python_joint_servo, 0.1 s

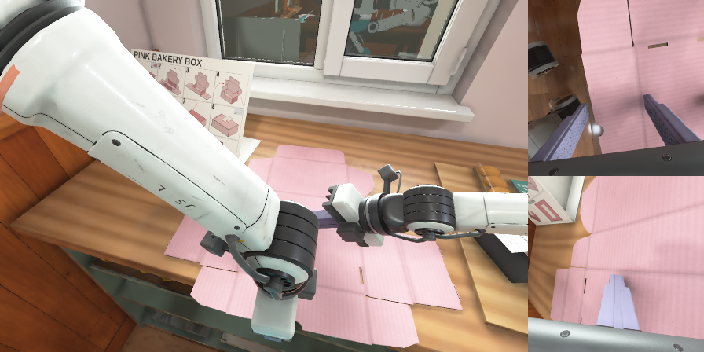R joints 90 62 -114 122 -128 24 108, 488 -122 17, 50 56 -66, -23 -64 -73, 0. L joints 132 -12 -127 115 -73 38 3, 323 -50 11, 18 -5 -98, 94 -28 19, 90. Torso joints 297. Base. Camera 151 -8 455, 75 -7 -66, -9 -100 0
right.servo_j([1.569, 1.078, -1.981, 2.122, -2.241, 0.422, 1.883])
right.gripper.move(0.000)
left.servo_j([2.298, -0.212, -2.213, 2.008, -1.270, 0.661, 0.049])
left.gripper.move(0.090)
torso.move(0.297)
base.move(0.000, 0.000, 0.000)

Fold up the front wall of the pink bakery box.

right.servo_j([1.544, 1.048, -1.990, 2.092, -2.253, 0.434, 1.891])
left.servo_j([2.227, -0.172, -2.188, 1.960, -1.312, 0.737, 0.030])
